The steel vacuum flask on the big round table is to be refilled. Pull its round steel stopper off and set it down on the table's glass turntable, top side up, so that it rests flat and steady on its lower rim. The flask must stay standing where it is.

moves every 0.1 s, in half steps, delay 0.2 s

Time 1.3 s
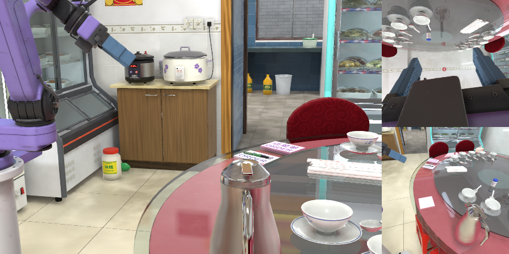C513 R465522518576564509480511597094e419474447

hold
R504500494505504496500
R511500488514512491500
R522500476524524484500
R532500462536538476500e492494494
R541500453547546470500e481480506
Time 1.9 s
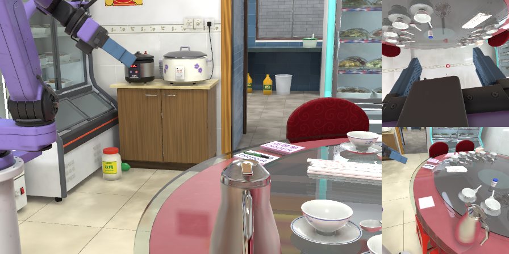C513 R467522516580560508486505599094e419474446

R543502446552550466500e474472523
R544502442556554465500e474470542
R542500442556554465500e479474557
R542502440556554465500e486480568
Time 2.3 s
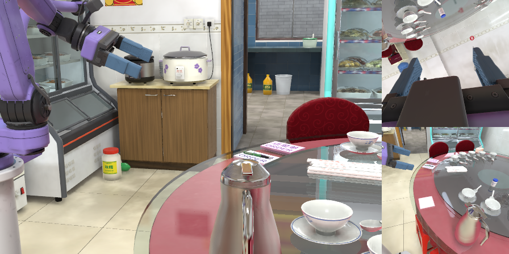C513 R476523505592539495519469593094e415471447

R540504441556552465500e499488570
R540504441556552465500e515498567
R537506440556554465500
R537508440556554465500
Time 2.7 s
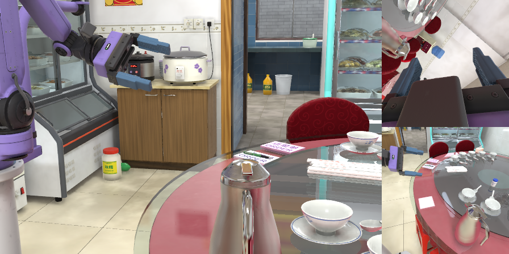C513 R485523492593522469536428559094e412466461

R535508440555554463500
R533510441555554463500
R534514443554554466500
R532516443554552466500
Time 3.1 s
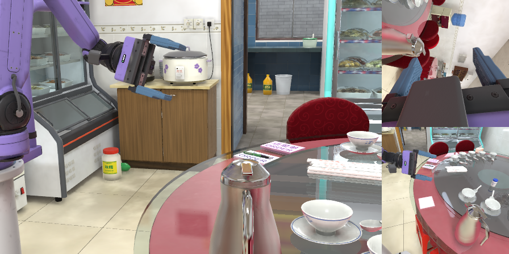C513 R494525479579517441527404509094e419468473

R533516445556552465500
R533518445556552465500
R531520448554552466500
R532522450554552466500
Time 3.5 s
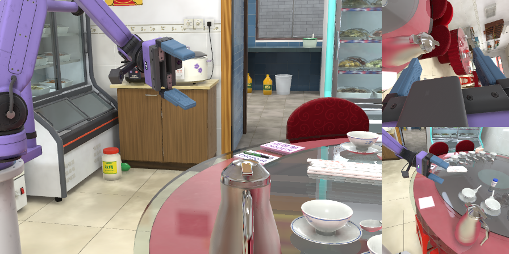C513 R501528466556528422495407462094e428470476

R533524452554554466500
R531528454554552466500
R532530456553552464500
R533532458553552464500
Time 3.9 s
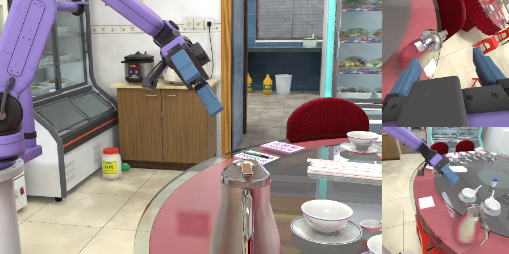C513 R508534455533550420452436440094e436473474

R533536460554552466500
R529536465549546469500
R522536476542540474500
R515532487531530479500
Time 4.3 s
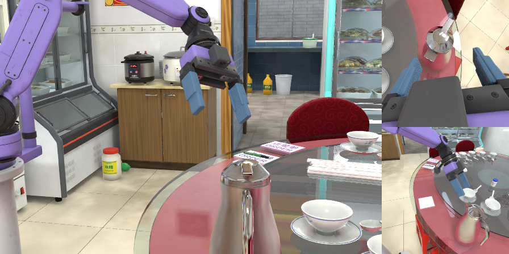C513 R515541445520574435417478449094e442475468

R508522493520518485500
R501512497512510492500
hold
R500502500
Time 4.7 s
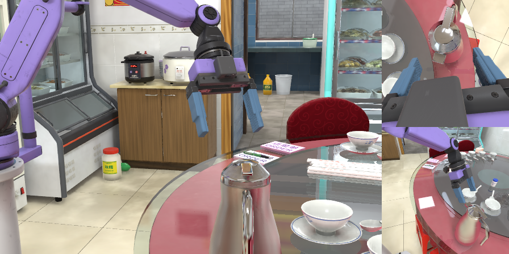C513 R518547443519583448406500465094e445477464

hold
hold
R501508497
R503522491
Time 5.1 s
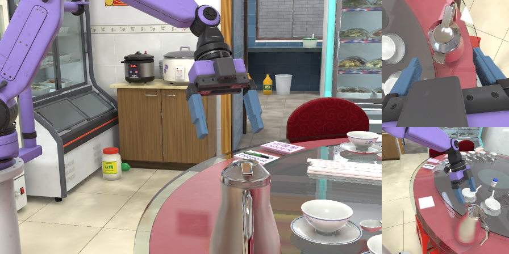C513 R518547443519584449406500466094e445477463

R506538479
R510550467503500501500
R514550458504500501500
R517538455
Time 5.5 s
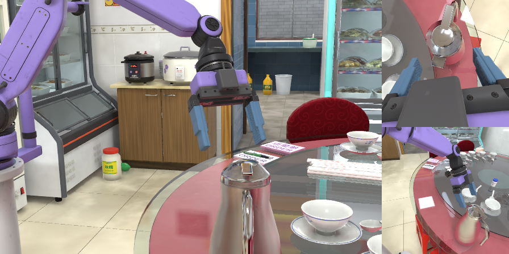C513 R519554440519584449406500466094e447478462

R515524457503500501500
R514514464
R509506476
R505502488
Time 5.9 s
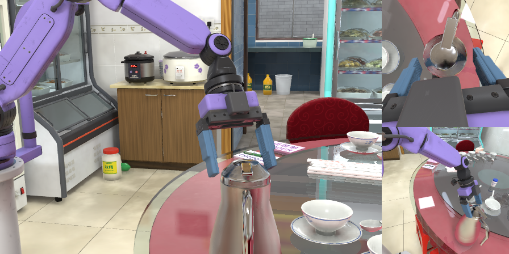C513 R523561430518585451406500466094e452482458

R502502493
hold
hold
R501500502500500500470
